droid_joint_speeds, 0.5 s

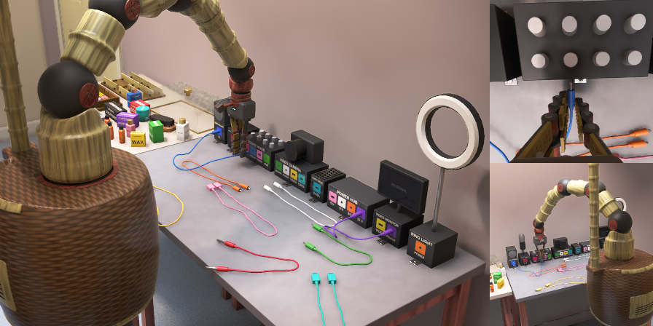R joints -20 46 32 60 0 42 22, 689 237 853, -1 0 -100, -5 -100 0, 11. Torso joints 327. Base. Camera -467 -1245 1697, 56 71 -43, 78 -62 0

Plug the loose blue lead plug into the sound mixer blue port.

[0.01, 0.06, -0.04, -0.06, 0.00, 0.05, -0.02, 1.00, 0.000, 0.000, 0.000, 0.000]
